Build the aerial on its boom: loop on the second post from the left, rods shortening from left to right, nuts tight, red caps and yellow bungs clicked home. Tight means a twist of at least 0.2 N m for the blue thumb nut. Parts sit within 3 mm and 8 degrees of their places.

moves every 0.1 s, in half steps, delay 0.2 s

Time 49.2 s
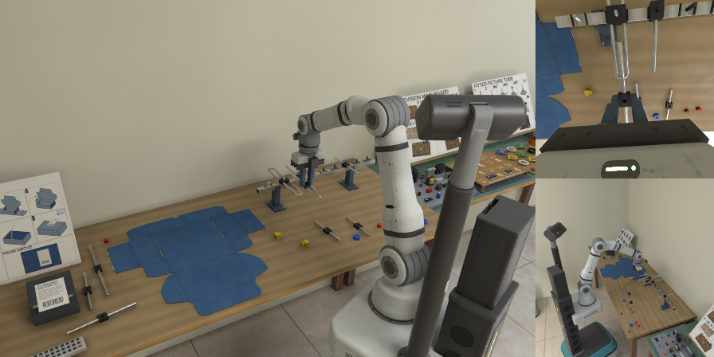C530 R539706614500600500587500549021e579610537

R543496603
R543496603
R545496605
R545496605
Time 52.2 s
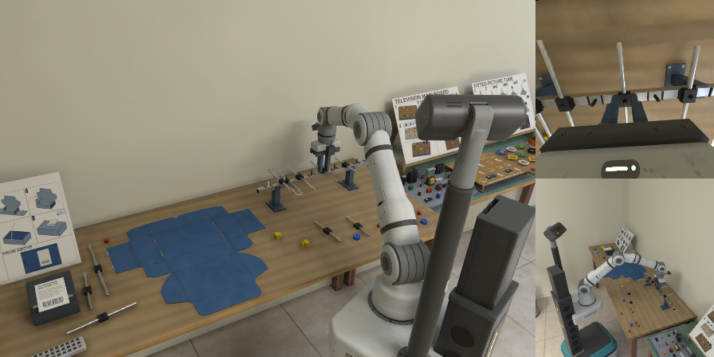C530 R560719663500600500588500548021e581636575

hold
hold
hold
hold
hold
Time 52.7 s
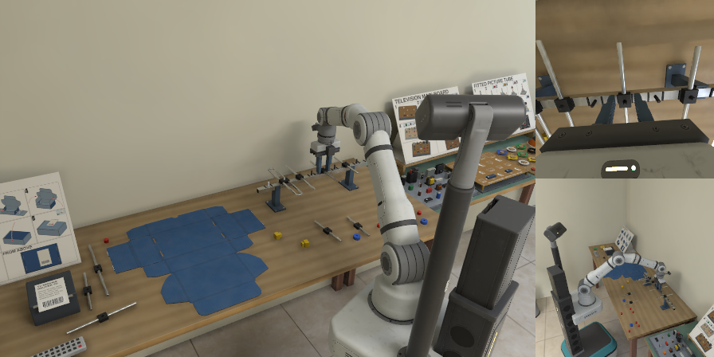C530 R560720663500600500588500548034e581636576

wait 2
R500478498
R500456492
R501438468
R500440442500498500506
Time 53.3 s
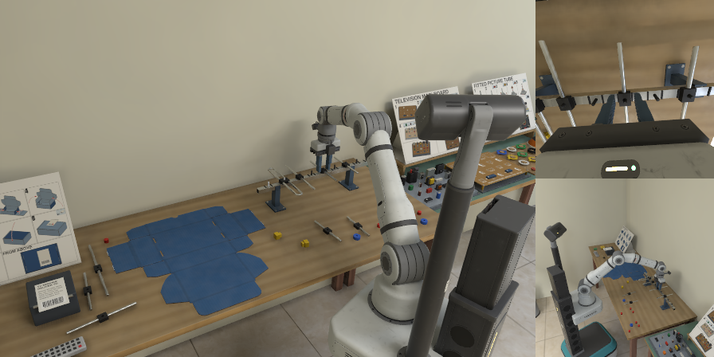C530 R560717663500600500588500548034e581636575

R496458414500496500500
R497480396498496500500
R497496388498496500500
R497498388500496500500
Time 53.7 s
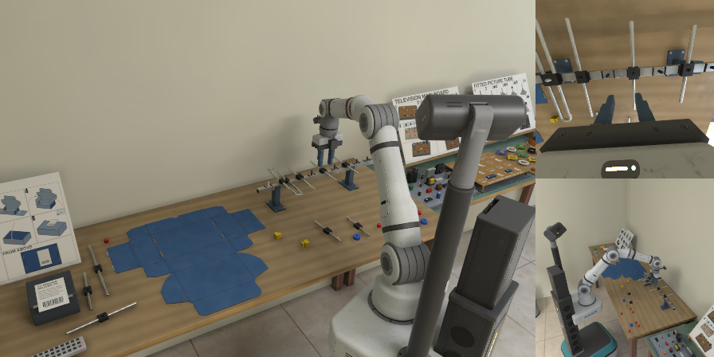C530 R560707650500600501587500550040e582625565

R497504388500494500500
R497510390
R497526394498496500500
R497540398498496500500
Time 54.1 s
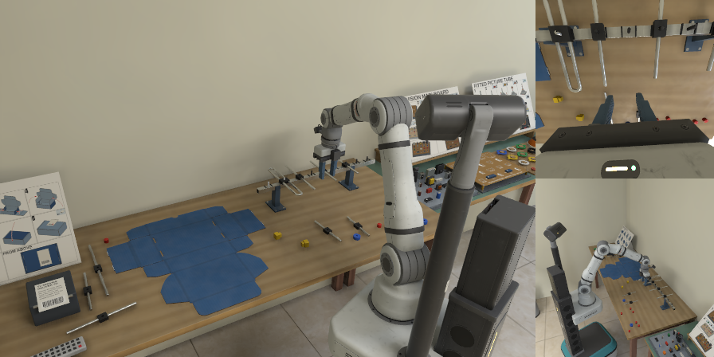C530 R559708627500600501585500553040e584613547

R496556406498496500500
R498568414498496500500
R498578428
R499580444500498500500
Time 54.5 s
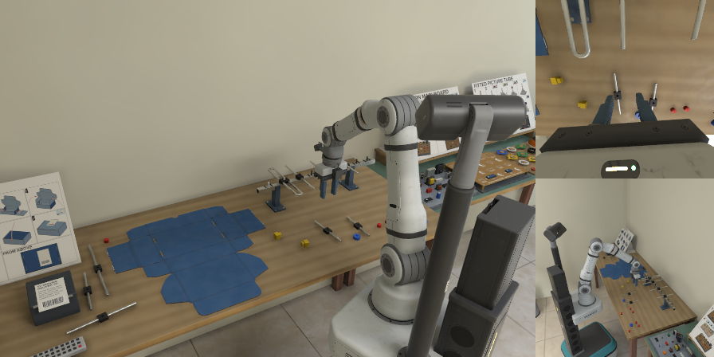C530 R558717607500600500584500555040e586608534

R499570466
R500554484
R500534494
R500520498
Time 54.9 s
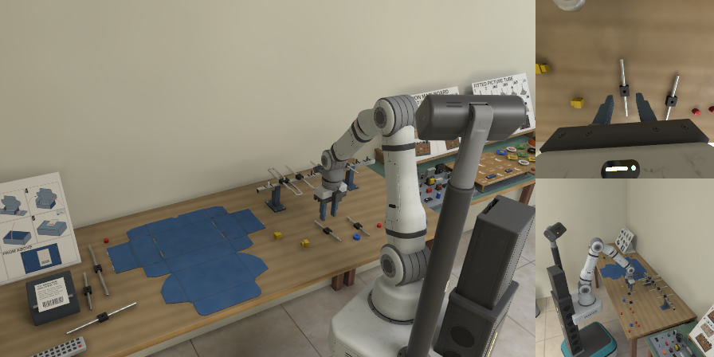C530 R558732597500600500583500556040e584608534

R500510500
R500506500
hold
hold
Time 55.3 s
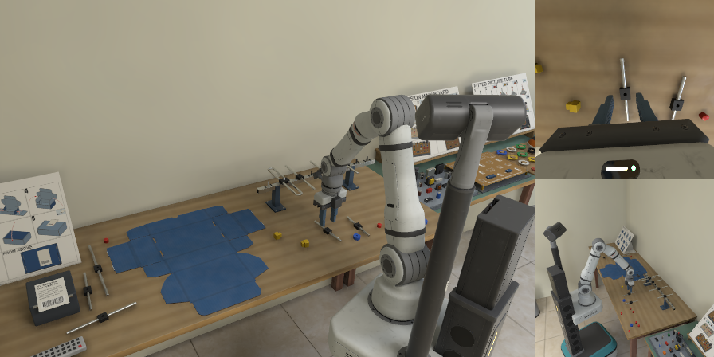C530 R558736596500600500583500556040e583610538

hold
R502516498
R504532496
R504540496
R502534498
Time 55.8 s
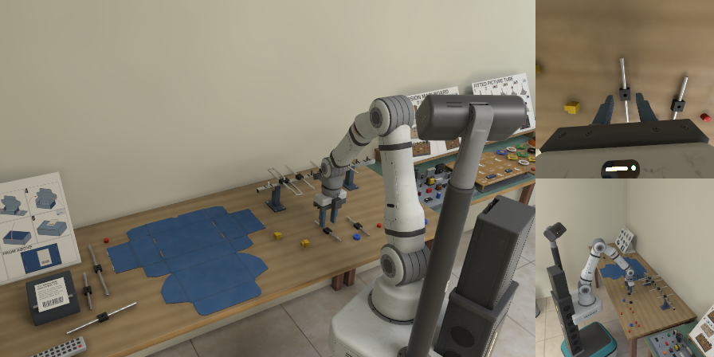C530 R558739596500600500583500556040e583610538

R502522498
hold
R500500500
R500498500500500500470
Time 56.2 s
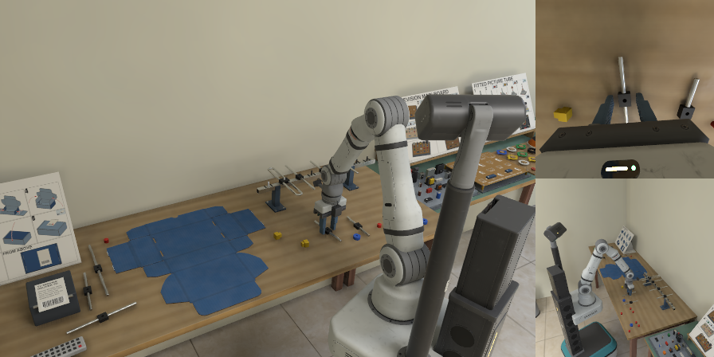C530 R559745596500600500583500556040e581612543

hold
hold
hold
hold
hold
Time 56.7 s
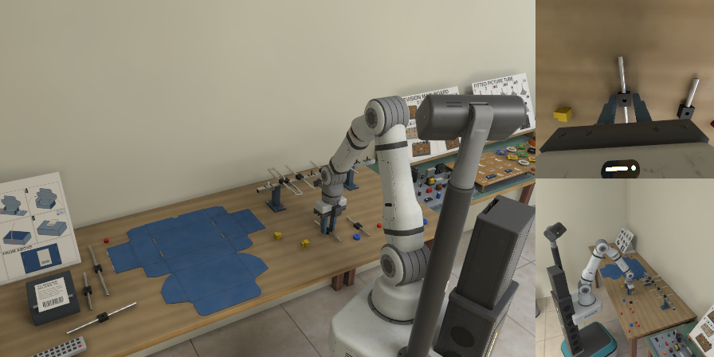C530 R559745596500600500583500556025e581612543

hold
hold
R500478500
R500452500
R500420500
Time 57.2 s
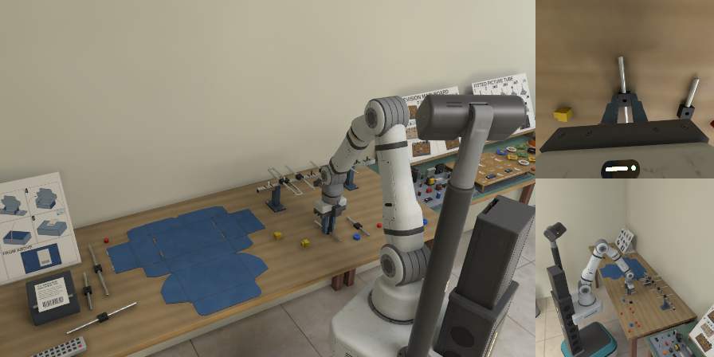C530 R559744595500600500583500556021e581612543

R500400500
R500386502
R502386508
R511400532
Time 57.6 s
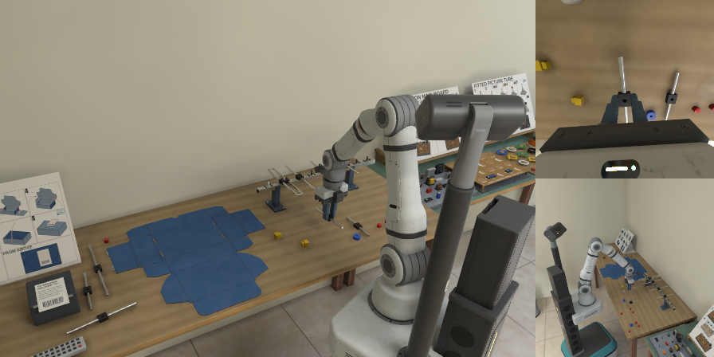C530 R559727595500600500583500556021e585608533

R524420559498502500500
R538452587
R543480601500504498500
R547496609
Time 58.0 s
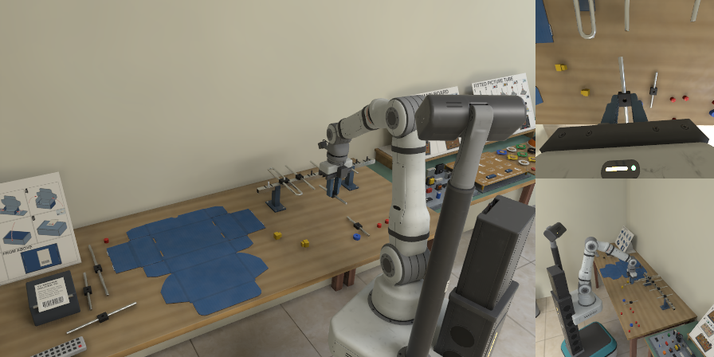C530 R562708603499600500583501555021e590605525

R547496609502504500500
R547496609
R547496609502504500500
R547498609
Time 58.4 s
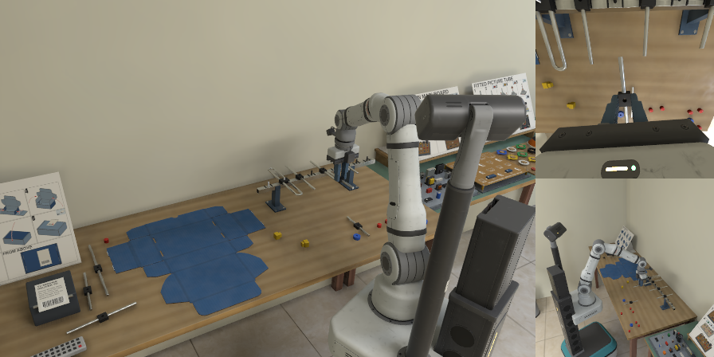C530 R572706625500600500585501553021e589610540

R549496609500504498500
R547496609
R547496609502504500500
R547496609
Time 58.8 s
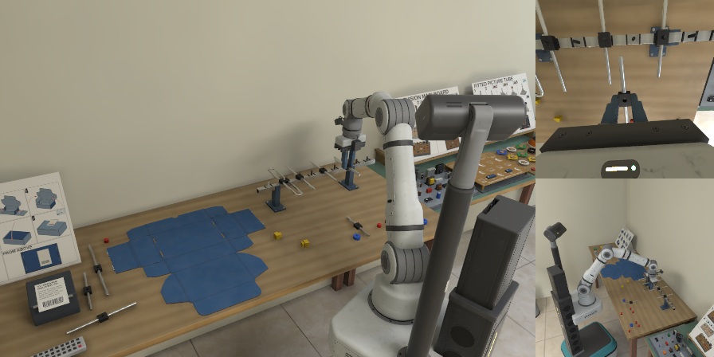C530 R582705647500600499586500551021e591618557

R547496609502504500500
R545500607
R541504599
R532520573502502500500
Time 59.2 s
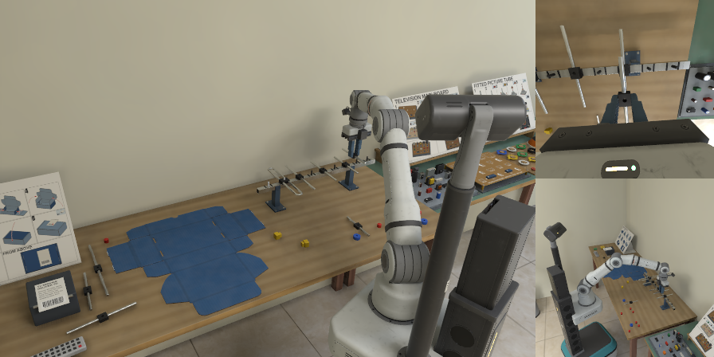C530 R591704669500600500587500549021e594633575

R521536545
R509536520
R502524508500500500500
R498512502
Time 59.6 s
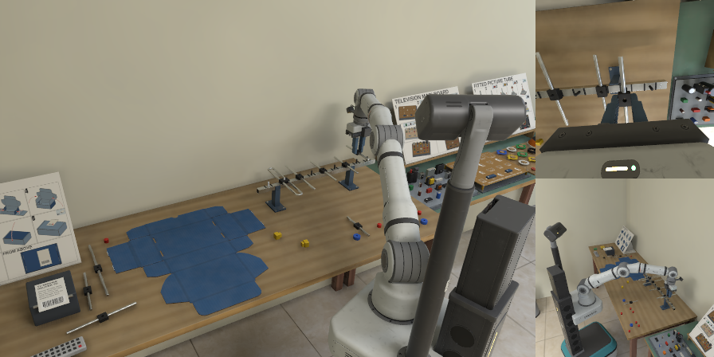C530 R597709683500600500588500548021e597652589

R498506500
hold
hold
hold
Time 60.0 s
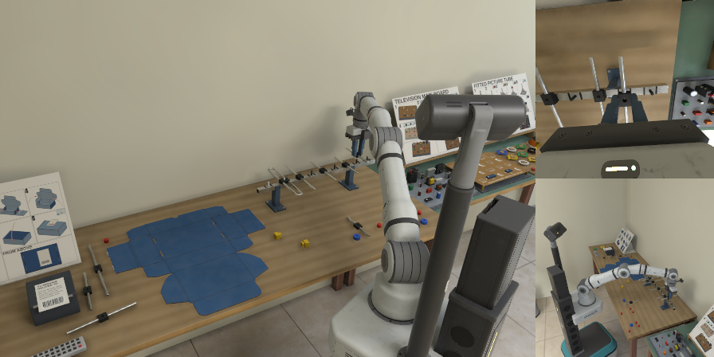C530 R597711683500600500588500548021e597654590

R502504496
R502510494
R502510494
R500510498
R500510500
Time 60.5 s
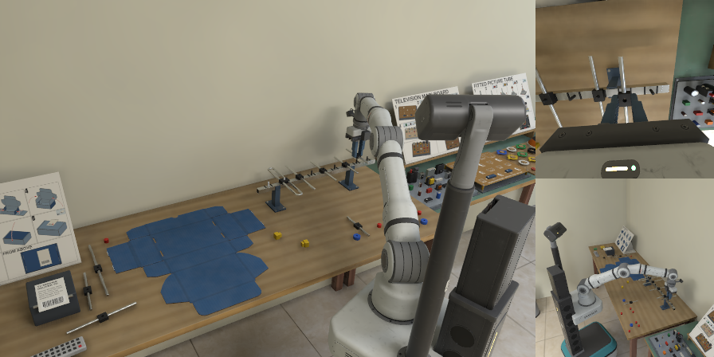C530 R597712683500600500588500548021e598653590

R500514500
R500520500
R500524500
R500522500
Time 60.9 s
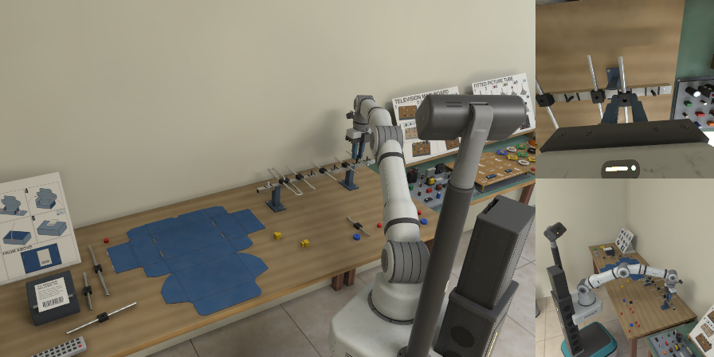C530 R597715682500600500588500548021e598653589

R500516498
hold
hold
hold
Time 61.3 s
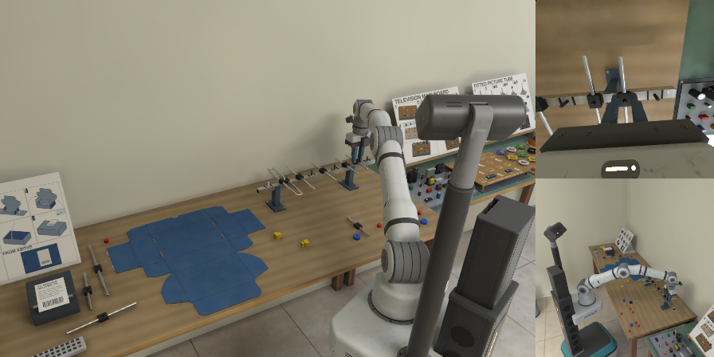C530 R597719682500600500588500548021e598653590

R500502500500500500513
hold
hold
hold
hold
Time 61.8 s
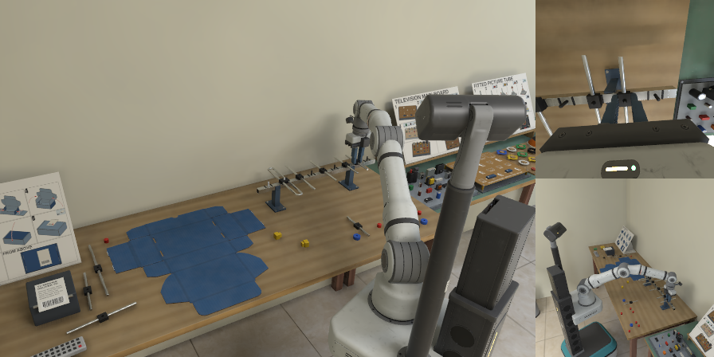C530 R597719682500600500588500548023e598653590

hold
hold
hold
R500478498
R500456492500500500510
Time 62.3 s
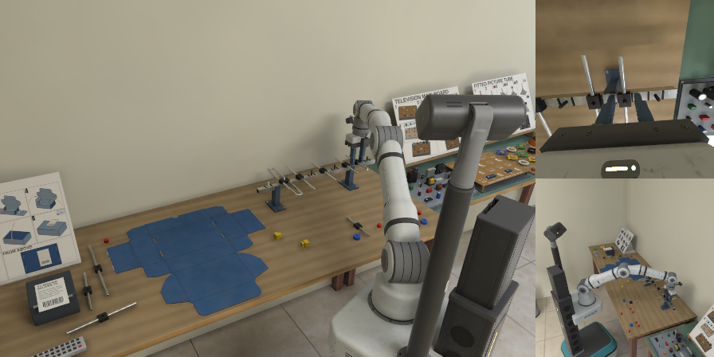C530 R597720682500600500588500548034e598653590

R497438468
R492440442500498500500
R486456412
R485480396500496500500
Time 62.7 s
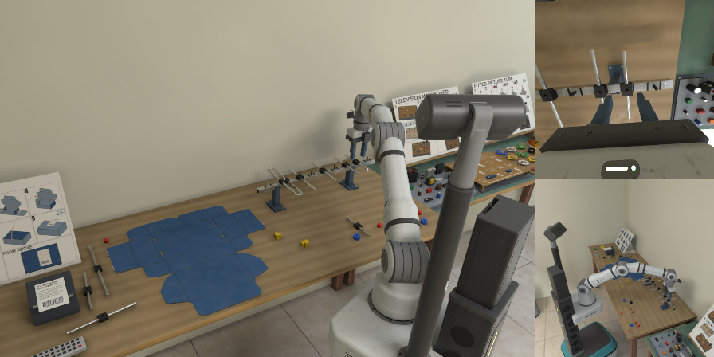C530 R597711678500600500588500548044e597648587

R485496388
R483502388498496500500
R483508388498496500500
R483514390498496500500
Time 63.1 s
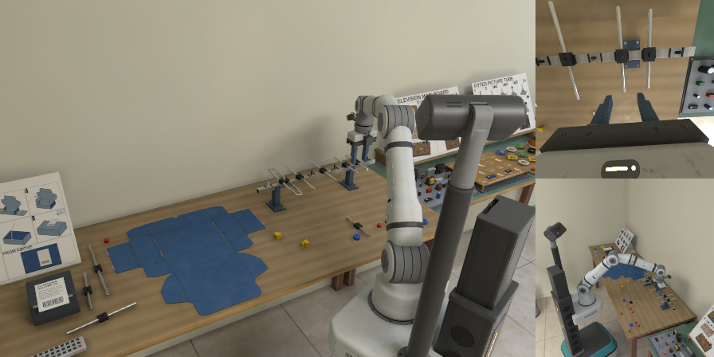C530 R594707658500600501586500550044e596628569

R485522390500496500500
R485528392
R485532394498496500500
R485534396498496500500
